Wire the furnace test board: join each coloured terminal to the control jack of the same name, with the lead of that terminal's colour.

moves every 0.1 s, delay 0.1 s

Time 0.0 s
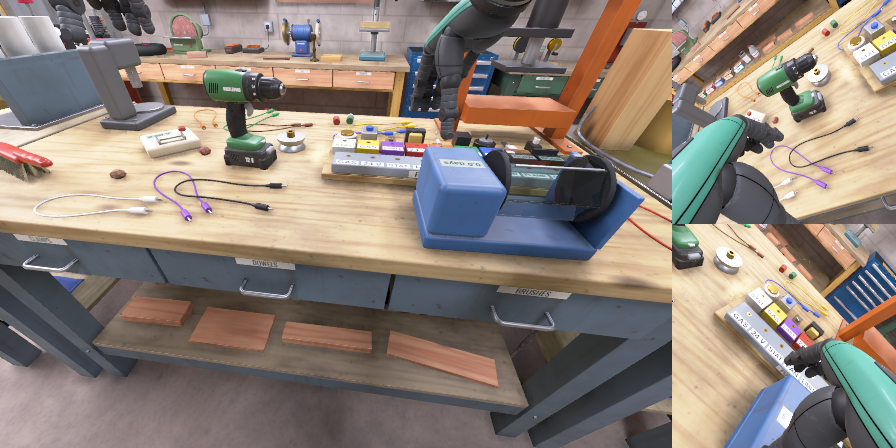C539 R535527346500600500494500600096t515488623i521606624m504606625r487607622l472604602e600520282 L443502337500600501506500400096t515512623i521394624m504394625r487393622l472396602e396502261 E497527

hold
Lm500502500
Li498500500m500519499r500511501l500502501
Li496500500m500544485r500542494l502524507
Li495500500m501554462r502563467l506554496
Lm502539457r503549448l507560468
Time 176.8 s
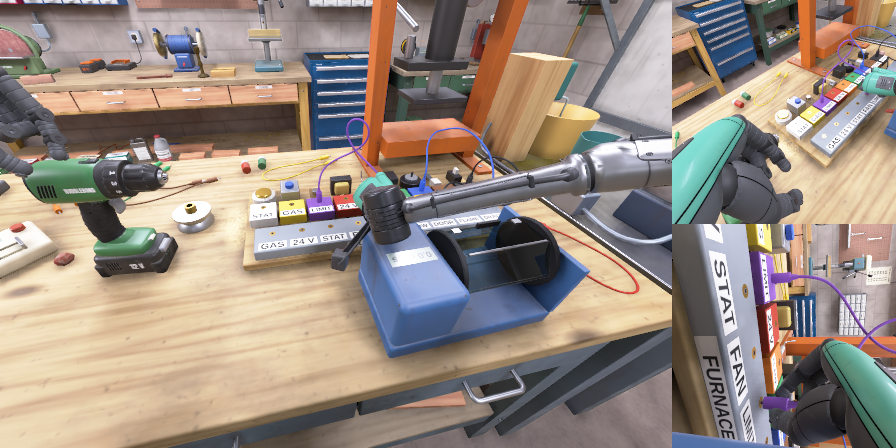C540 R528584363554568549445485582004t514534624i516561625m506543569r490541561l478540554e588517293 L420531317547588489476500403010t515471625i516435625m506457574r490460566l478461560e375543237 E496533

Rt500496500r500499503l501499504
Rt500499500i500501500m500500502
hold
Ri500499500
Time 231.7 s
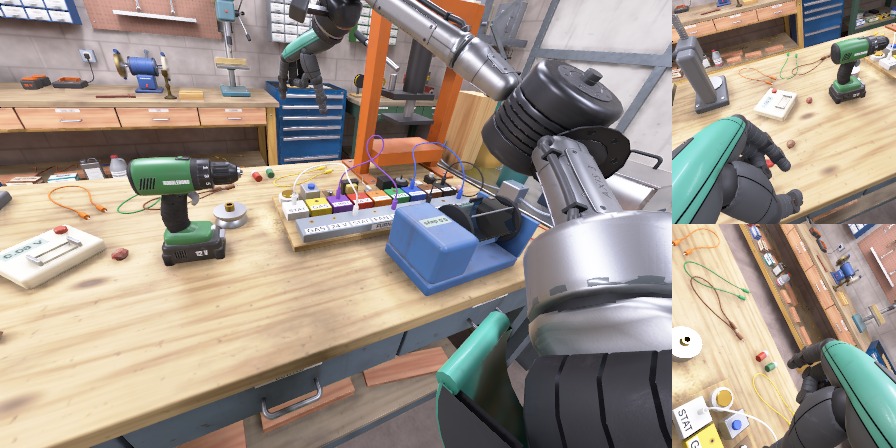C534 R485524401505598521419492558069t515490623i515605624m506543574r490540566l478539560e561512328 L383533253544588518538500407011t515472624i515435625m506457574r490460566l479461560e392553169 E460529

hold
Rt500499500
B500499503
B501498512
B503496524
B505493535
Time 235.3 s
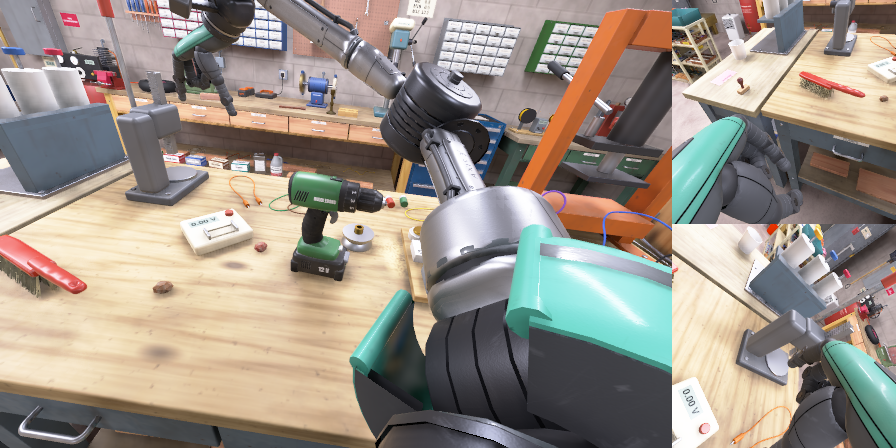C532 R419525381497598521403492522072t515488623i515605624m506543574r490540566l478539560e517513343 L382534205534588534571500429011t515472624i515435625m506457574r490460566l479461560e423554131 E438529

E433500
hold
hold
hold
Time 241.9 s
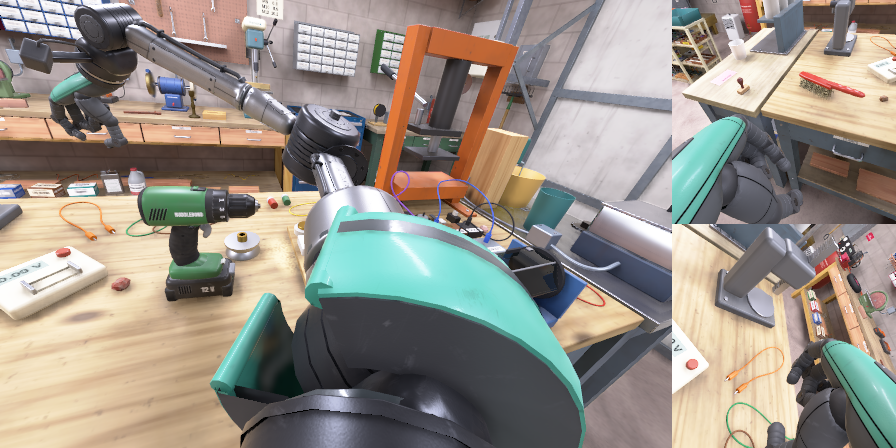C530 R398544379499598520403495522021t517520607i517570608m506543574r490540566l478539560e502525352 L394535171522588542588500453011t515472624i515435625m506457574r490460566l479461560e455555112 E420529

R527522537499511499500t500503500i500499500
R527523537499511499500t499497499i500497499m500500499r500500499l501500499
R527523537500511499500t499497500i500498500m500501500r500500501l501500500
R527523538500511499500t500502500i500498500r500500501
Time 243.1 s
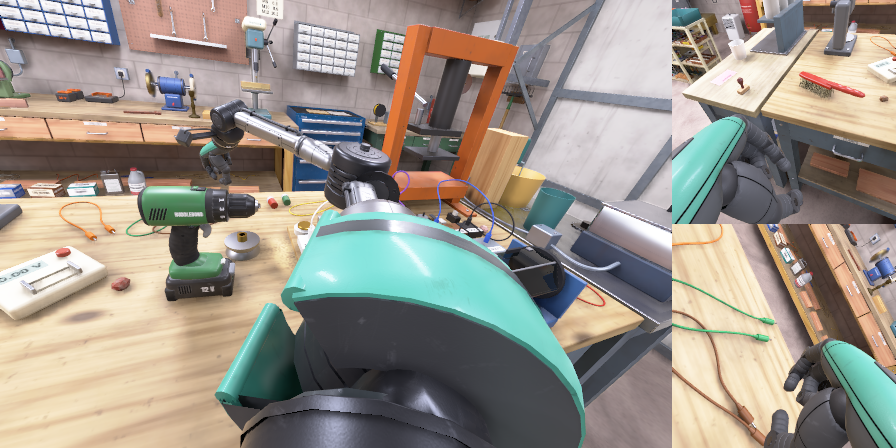C530 R432578425511598514425499566011t517528606i518565608m506544574r490541566l479539560e514536354 L394535171522588542588500453011t515472624i515435625m506457574r490460566l479461560e455555112 E420529

R512528518500508500500
R508519512500505500500
R504509506500503500500
R502502502
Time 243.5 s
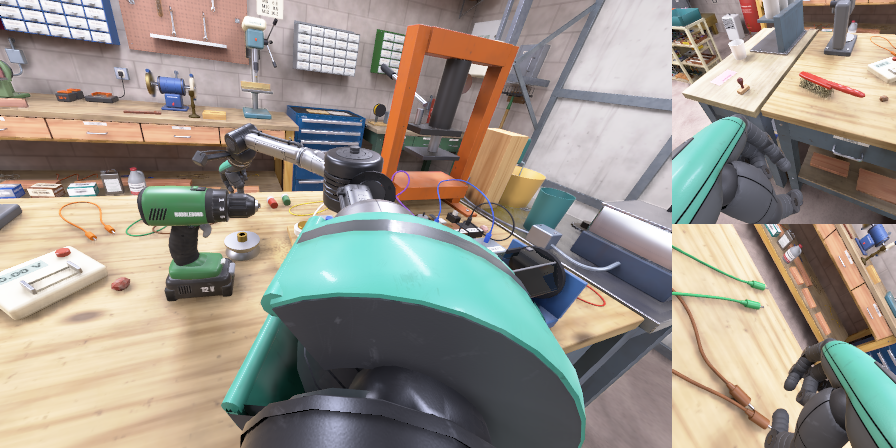C530 R437589432513598512432500573011t517529606i518565608m506544574r490540566l478539560e512537354 L394535171522588542588500453011t515472624i515435625m506457574r490460566l479461560e455555112 E420529

hold
hold
R503511501501499501500
R506523503502499501500
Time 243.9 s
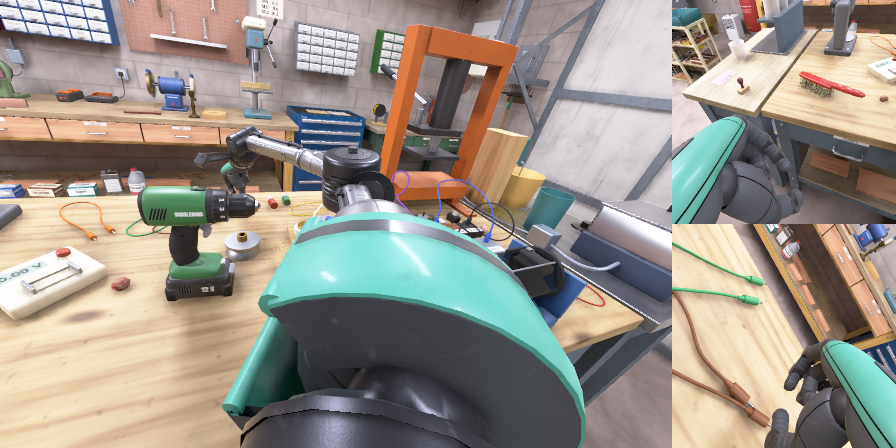C530 R437591433512598513432499573011t517529606i518565608m506544574r490540566l478539560e513538354 L394535171522588542588500453011t515472624i515435625m506457574r490460566l479461560e455555112 E421529

R509530505502499501500
R508530505
R506525504501500501500
R503517502
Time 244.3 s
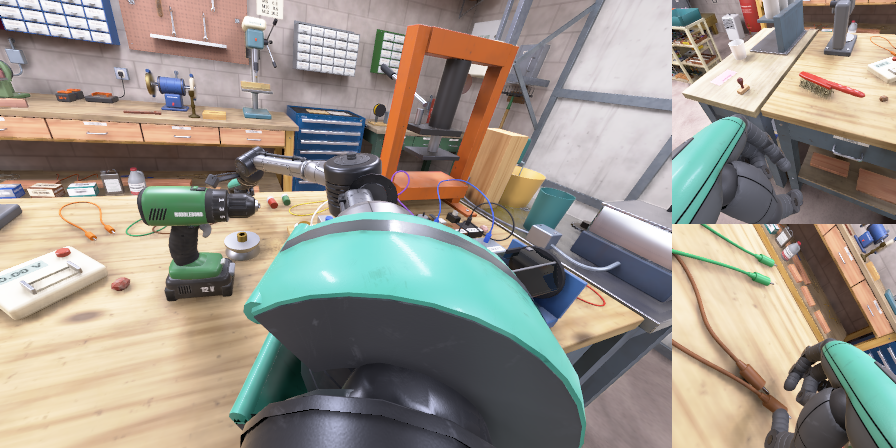C530 R441603435511598515432497573011t517529606i518565608m506544574r490540566l478539560e514540354 L394534171522588542588500453011t515472624i515435625m506457574r490460566l479461560e455555112 E421529

R501511500
R500507500
R500504500
hold
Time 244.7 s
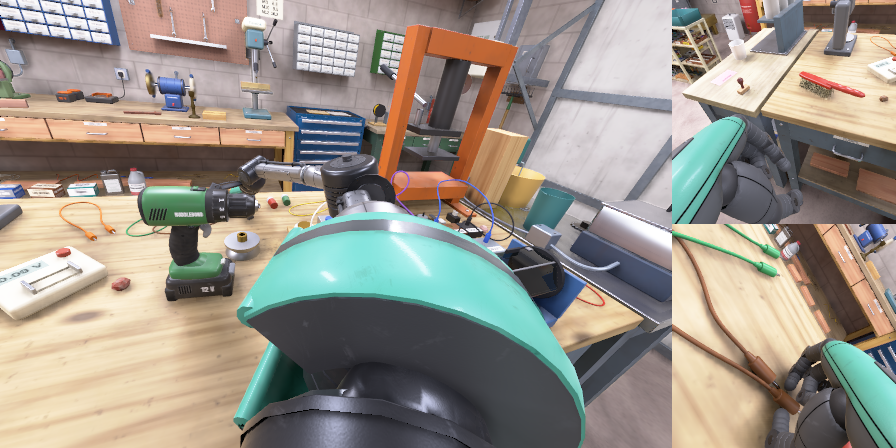C530 R441606435510598515432496573010t517529606i518565607m506544574r490540566l478539560e513540355 L394535171522588542588500453011t515472624i515435625m506457574r490460566l479461560e455555112 E420529

hold
R500505500
Rt501502501i500498501
Rt501504501i500496501
hold
R500506501i501495500
Rt501502500i501495500
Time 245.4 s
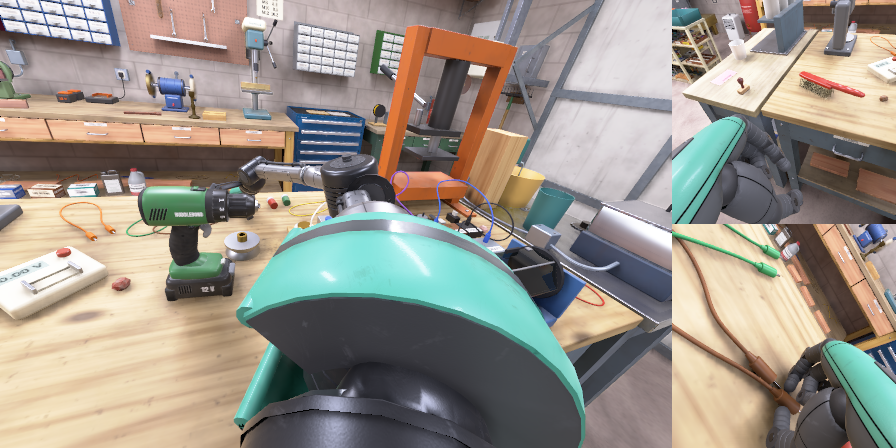C530 R441606435510598515432496573007t517532606i518563607m506544574r490540566l478539560e513540355 L394535171522588542588500453011t515472624i515435625m506457574r490460566l479461560e455555112 E420529

hold
Rt500502501i500496501
Rt501500500i500499500r500500499l501500499
Rt501502499i500498499m500500497r500500498l501500498
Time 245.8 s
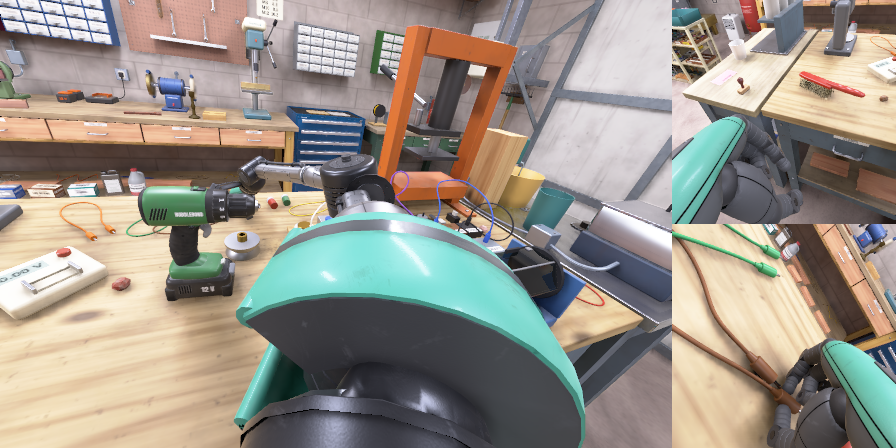C530 R440606435510598515432496573003t517533606i518559607m506544574r490540566l478539560e513540355 L394535171522588542588500453011t515472624i515435625m506457574r490460566l479461560e455555112 E420529

Rt501504498i500496498r500500497l501500497
R501504500m500500497r500500497
R501499500t501504499i501495499m500500497r500500497l501500497
R501493500m500500497r500500497
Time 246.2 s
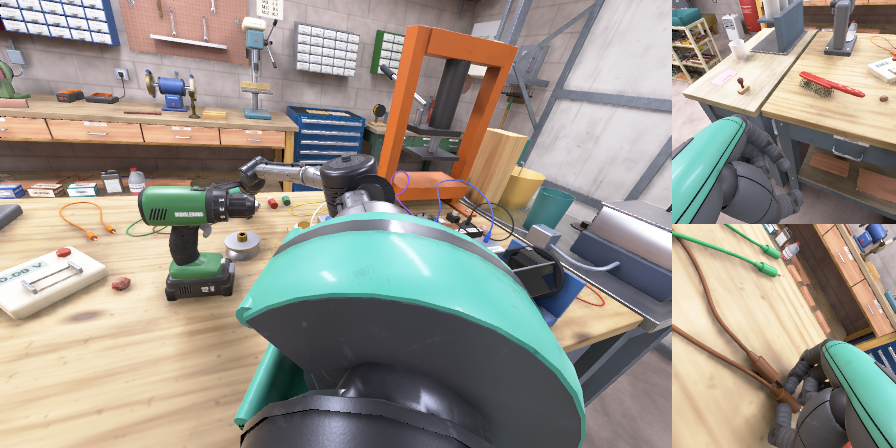C530 R441606435510598515432496573002t517535605i518559606m506544571r490540563l479539557e513540355 L394535171522588542588500453011t515472624i515435625m506457574r490460566l479461560e455555112 E421529

R501487500
R500484500t500503499i500496499m500500497r500500497l500500498
R500484500t500501500i500498500m500500497
R500486500i500498499r500501499l500501499
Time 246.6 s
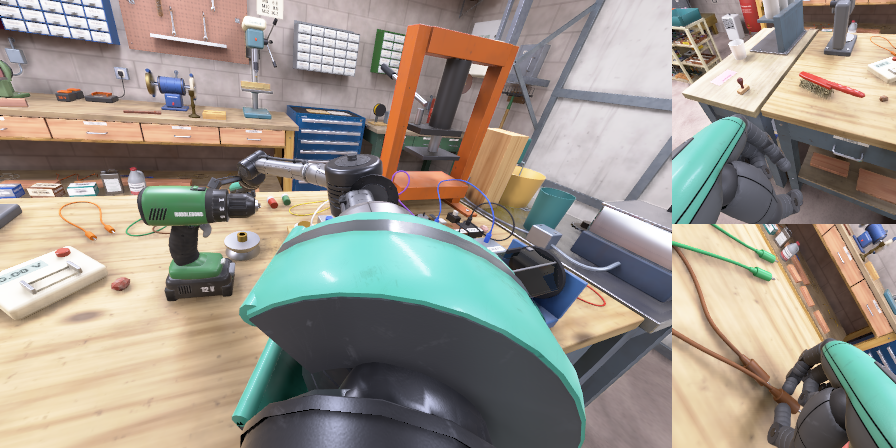C530 R441601435511598515431496573002t518534606i518558608m506544567r490540560l479539554e515539354 L394534171522588542588500453011t515472624i515435625m506457574r490460566l479461560e455555112 E420529

Rr499502500
R500498500i501497498l500501500
hold
hold
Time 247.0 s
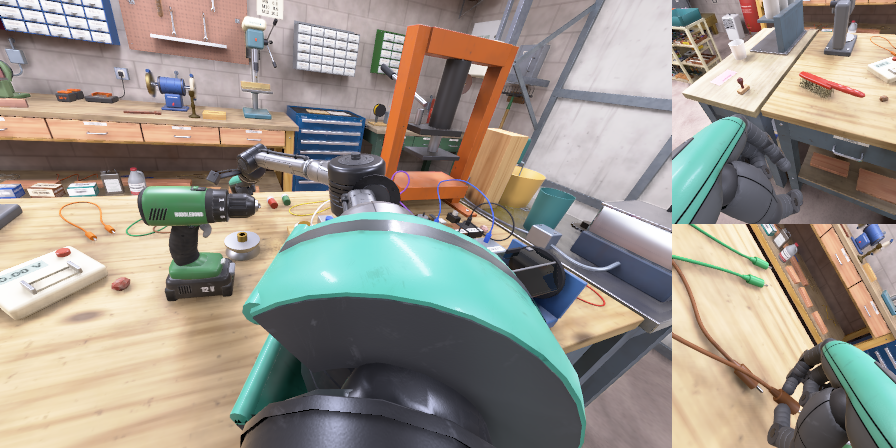C530 R441598435511598515432497573002t518534606i519558608m506544566r490541559l479540554e515539354 L394534171522588542588500453011t515472624i515435625m506457574r490460566l479461560e455555112 E420529

hold
R498491497501500499500
R495482495502499498500m500500501
R493474493502499497500
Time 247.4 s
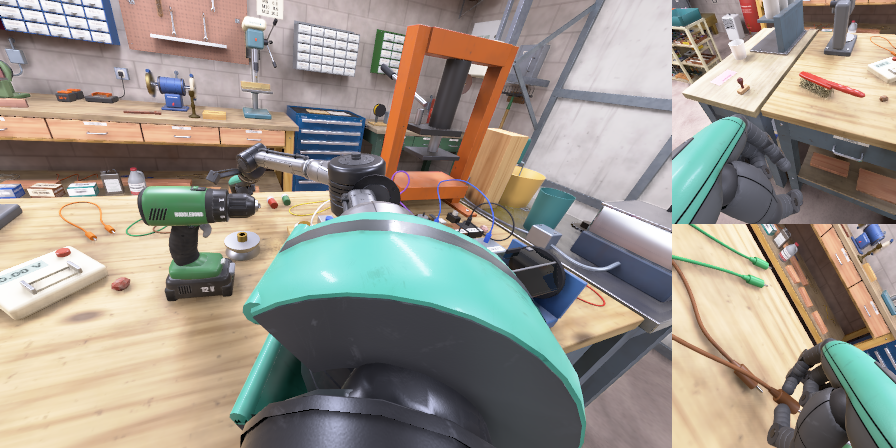C530 R441597434511598515431497573002t518534606i519558607m506544566r490541559l479540554e515539354 L394534171522588542588500453011t515472624i515435625m506457574r490460566l479461560e455555112 E420529

R491469491503499496500
R489461489505499496500
R488455488507499495500
R488451487508500496500t500502499
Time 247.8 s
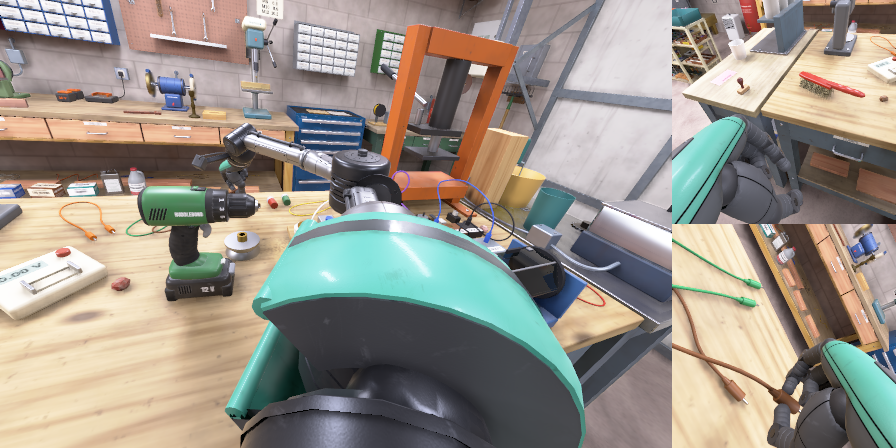C530 R436581430517596522430496571002t518534606i519558607m506544567r490541559l479540554e515537354 L394535171522588542588500453011t515472624i515435625m506457574r490460566l479461560e455555112 E420529

R487450487510500497500t500503499i500497499
R487449488511500497500t500504498i500496498m500501499r500501499l500501499
R488449489512501498500i501495498m500501498r500501498l500501498
R488449489513501499500t500505498m500501497r500501498
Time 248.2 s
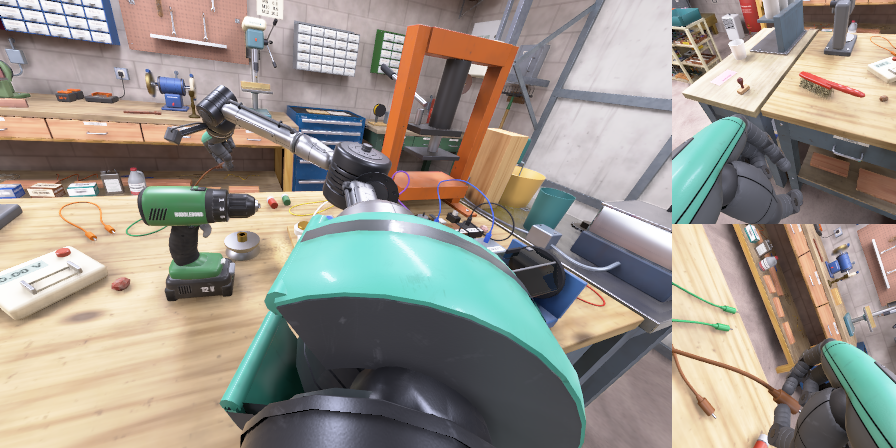C530 R431559426521591537430488570002t517534606i518558607m506544566r490542559l478541553e513534354 L394535171522588542588500453011t515472624i515435625m506457574r490460566l479461560e455555112 E421529

R488449489513501499500t500505497i501494497r500501498e489489498
R487449489512501499500l500500499e486485497
R487449489512502499500t500503498i500497498m500500499
R488450490513502499500t500501500i500498499m500500501
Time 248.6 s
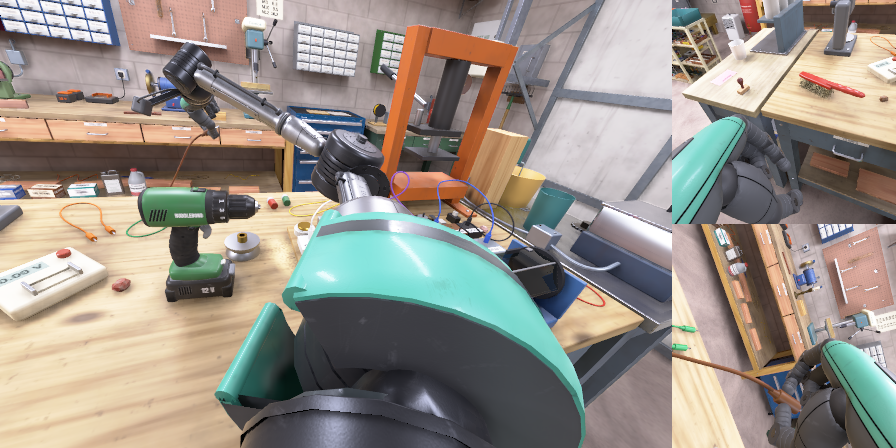C530 R426537422523582553431476568002t517534605i518558607m506545563r490543557l478541551e507529353 L394535171522588542588500453011t515472624i515435625m506457574r490460566l479461560e455555112 E421529

R488449489513502499500r500500501l501500501
R488450488513502500500m500499503r500499502l501499502
R487450486513500502500t501502499
R487451484512498504500t501503498i501496498m500500501e490485495
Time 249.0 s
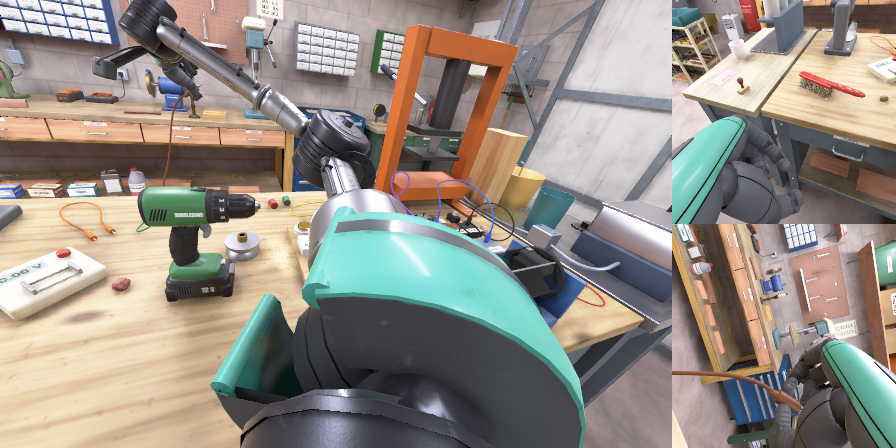C530 R421514417524570567433463564003t517534606i518558608m506544565r490542558l478541553e500524351 L394535171522588542588500453011t515472624i515435625m506457574r490460566l479461560e455555112 E420529

R487452482512496507500i501495498m500501499r500501499l500501499e494487496
R487454480512493510500t500504498m500501498r500501498e499492498
R487456479511491511500t500505498i501495497m500500498e500495499
R487456478510491513500t500503499i501497498l500500499e502493498
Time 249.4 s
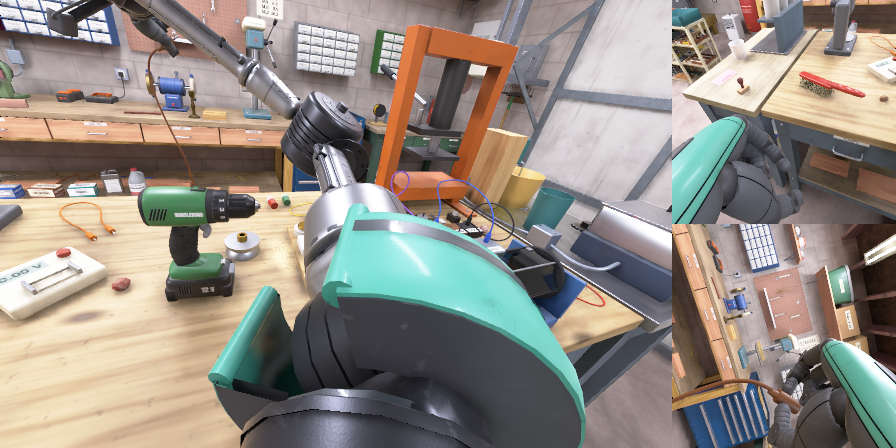C530 R414493410511560579434445551002t517534606i519558608m506545564r490543557l478541552e499519350 L394535171522588542588500453011t515472624i515435625m506457574r490460566l479461560e455555112 E420529

R487458478510491513500t500501500i500498499l501500500
R486458478509490513500t500501499m500500502r500500501l501500501
R486457479508490514500r500499502l501499502
R488460480508491514500m500500502
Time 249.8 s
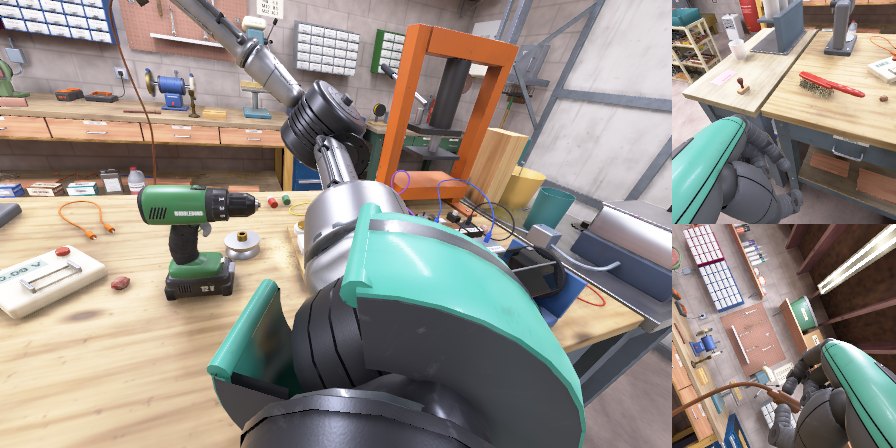C530 R408474400489548587441427533003t517534606i518558608m506544565r490543557l479541552e498516349 L395534171522588542588500453011t515472624i515435625m506457574r490460566l479461560e455554112 E420529

R489464482507492513500t501502499i501497498
R491470485505493511500t501503499i501496498
R492475488504494509500m500500499r500501499l500501499
R494480491504496507500t500504498i500495498m500500498r500501498
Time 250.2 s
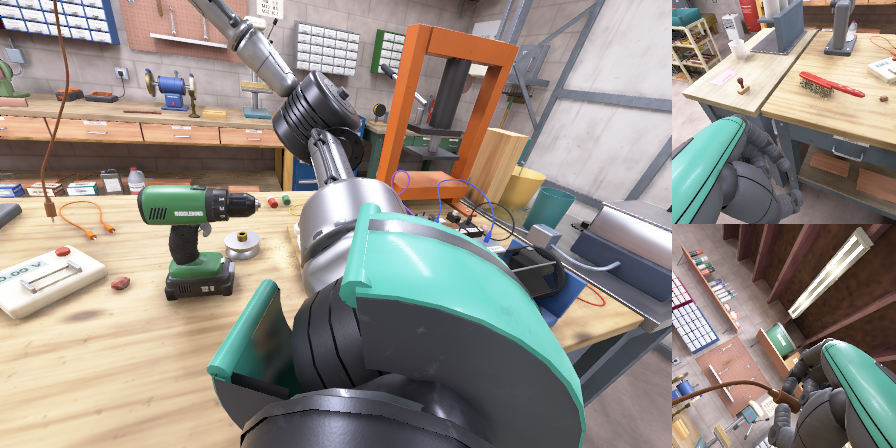C530 R403459393471537588452415520003t517534606i519558607m506544566r490542559l479540553e496514348 L394534171522588542588500453011t515472624i515435625m506457574r490460566l479461560e455554112 E420529

R496486493503497505500t501505498i501495498l500501498
R498492496t500503498i500497498m500500498
Rt500502499i500498499m500501500l501500500
Rm500500502r500500501l500499501
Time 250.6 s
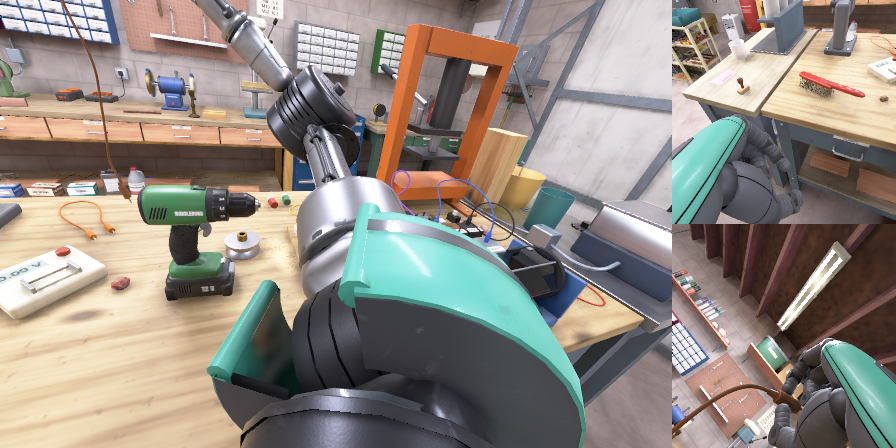C530 R401453390466532588456411515002t517534606i518558607m506545563r490543557l478542551e495513347 L394534171522588542588500453011t515472624i515435625m506457574r490460566l479461560e455554112 E420529

Rr500499502l500499502
Rt501501499m500499502
R500500500
hold
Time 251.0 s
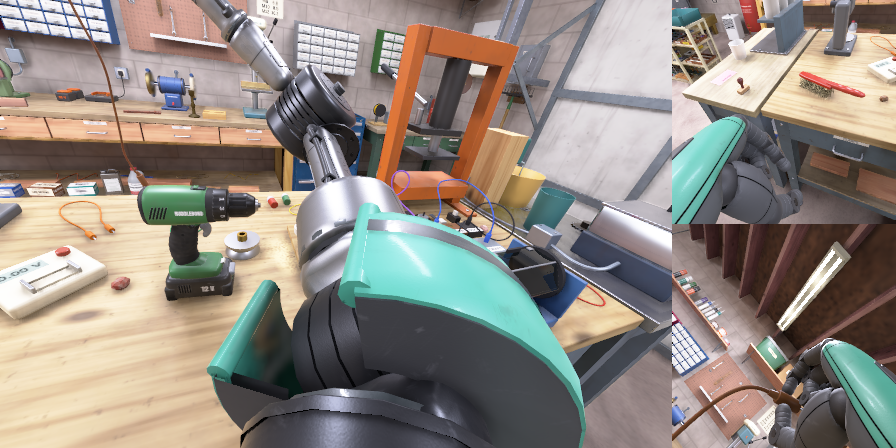C530 R401453390466532588456411515002t517534606i518558608m506544566r490542559l478541553e495513347 L394534171522588542588500453011t515472624i515435625m506457574r490460566l479461560e455554112 E420529

hold
hold
hold
hold
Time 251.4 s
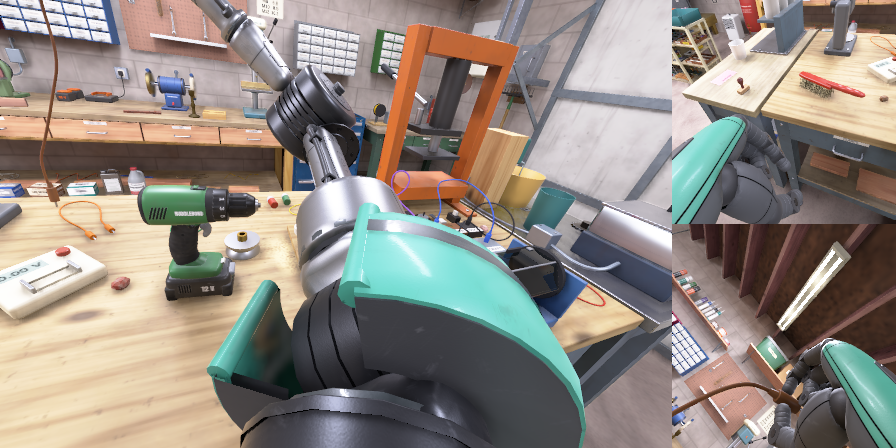C530 R401453390466532588456411515002t517534606i518558608m506544566r490542559l478540553e495513347 L394534171522588542588500453011t515472624i515435625m506457574r490460566l479461560e455554112 E420529

hold
hold
hold
hold
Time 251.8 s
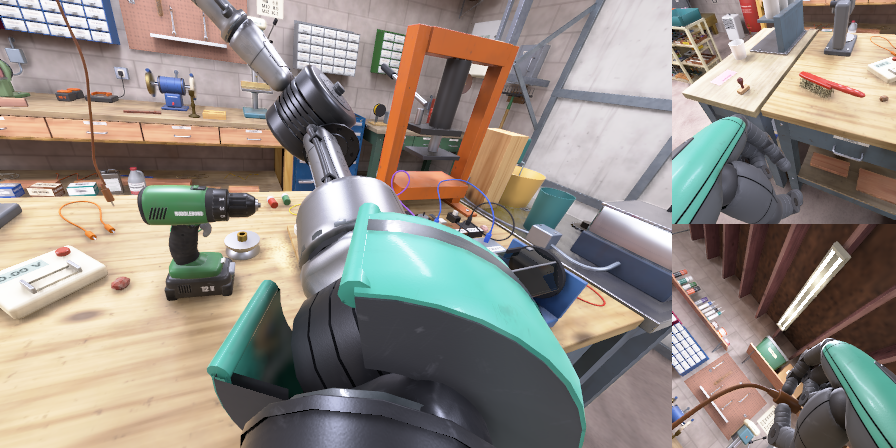C530 R401453390466532588456411515002t517534606i518558608m506544566r490542559l478540553e495513347 L394534171522588542588500453011t515472624i515435625m506457574r490460566l479461560e455554112 E420529

hold
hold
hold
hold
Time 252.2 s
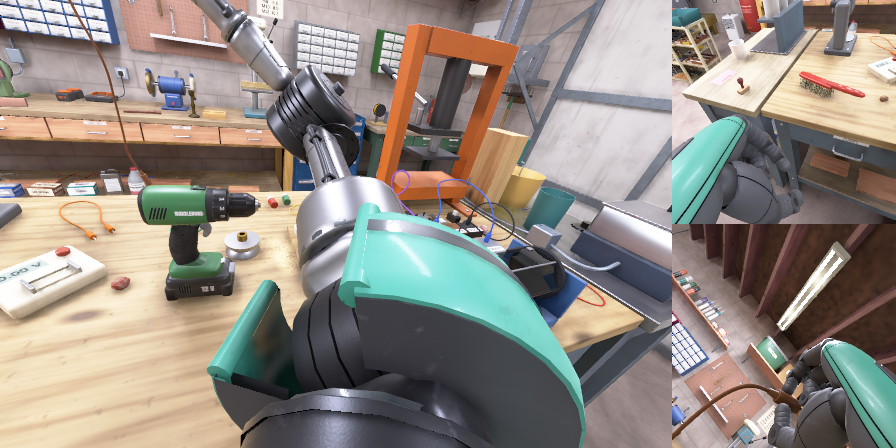C530 R401453390466532588456411515002t517534606i518558608m506544566r490542559l478540553e495513347 L394534171522588542588500453011t515472624i515435625m506457574r490460566l479461560e455554112 E420529

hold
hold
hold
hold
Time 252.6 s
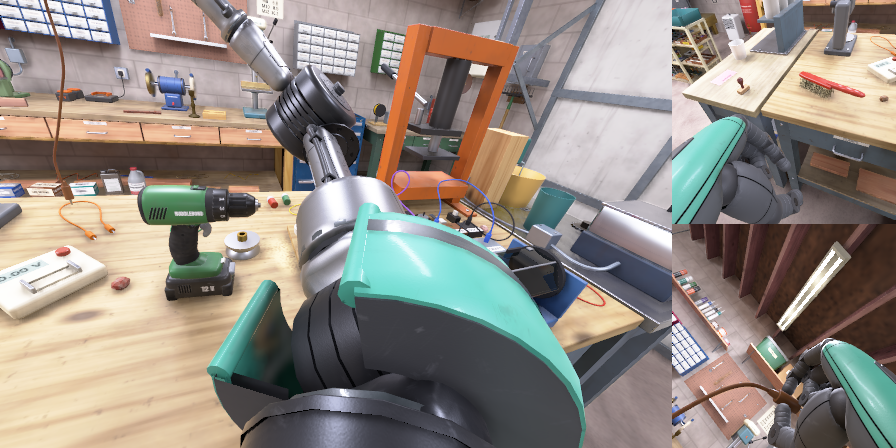C530 R401453390466532588456411515002t517534606i518558608m506544566r490542559l478540553e495513347 L394534171522588542588500453011t515472624i515435625m506457574r490460566l479461560e455554112 E420529

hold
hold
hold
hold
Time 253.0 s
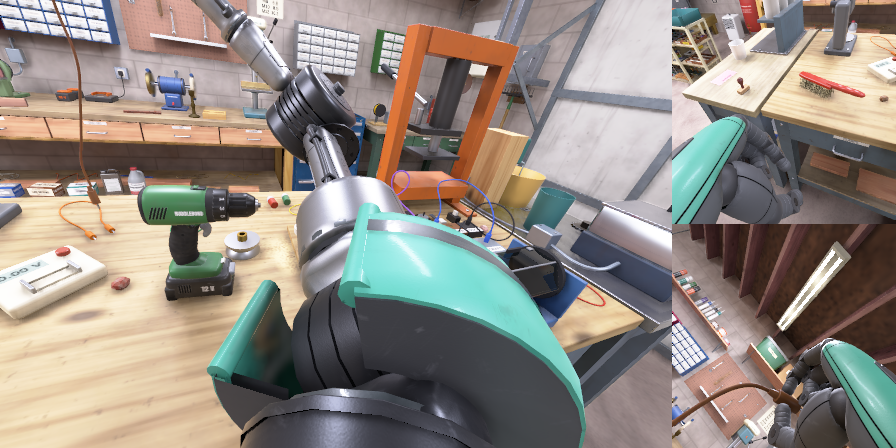C530 R401453390466532588456411515002t517534606i518558608m506544566r490542559l478540553e495513347 L394534171522588542588500453011t515472624i515435625m506457574r490460566l479461560e455554112 E420529

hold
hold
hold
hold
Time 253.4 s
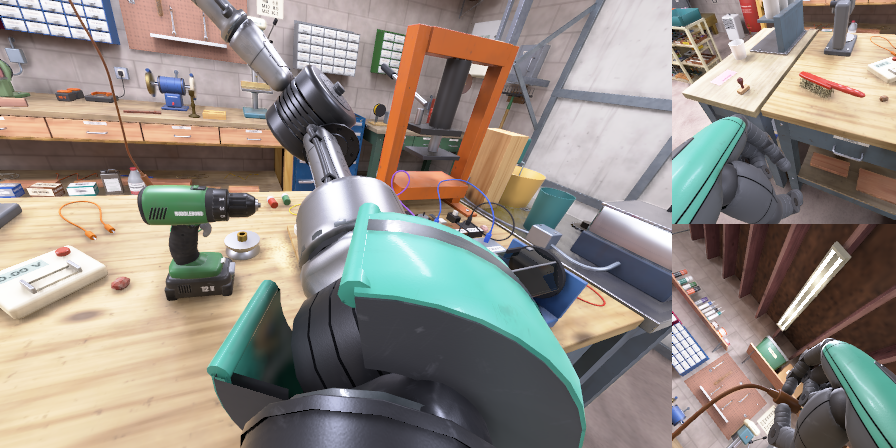C530 R401453390466532588456411515002t517534606i518558608m506544566r490542559l478540553e495513347 L394534171522588542588500453011t515472624i515435625m506457574r490460566l479461560e455554112 E420529

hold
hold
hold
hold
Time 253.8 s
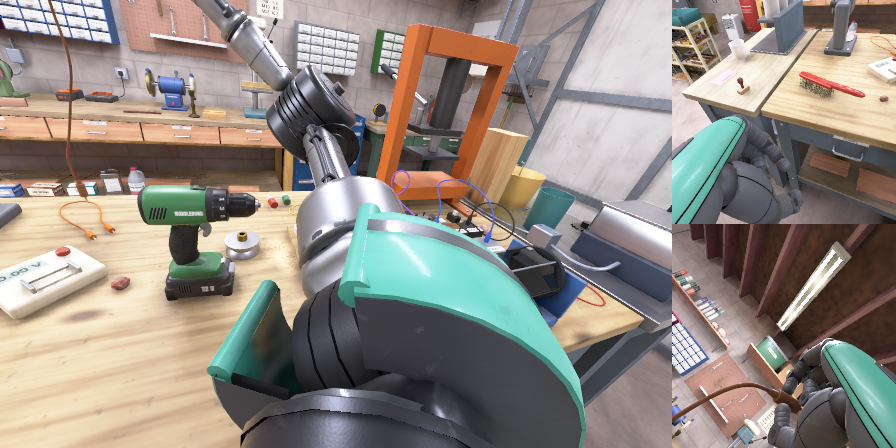C530 R401453390466532588456411515002t517534606i518558608m506544566r490542559l478540553e495513347 L394534171522588542588500453011t515472624i515435625m506457574r490460566l479461560e455554112 E420529

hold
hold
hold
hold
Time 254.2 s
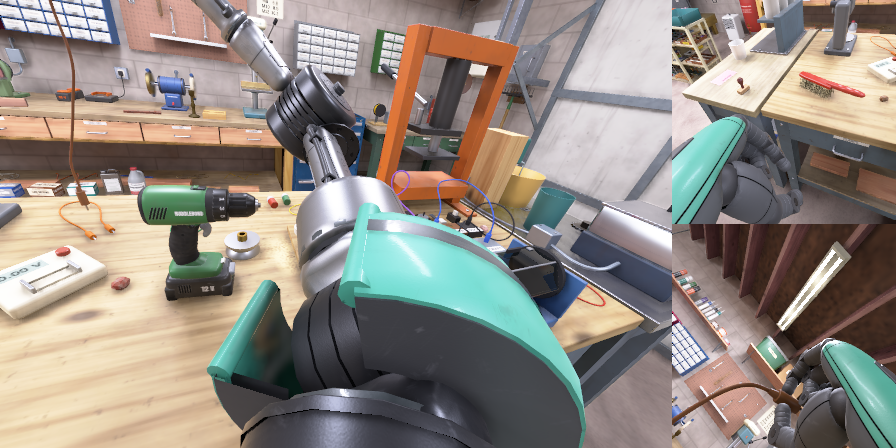C530 R401453390466532588456411515002t517534606i518558608m506544566r490542559l478540553e495513347 L394534171522588542588500453011t515472624i515435625m506457574r490460566l479461560e455554112 E420529

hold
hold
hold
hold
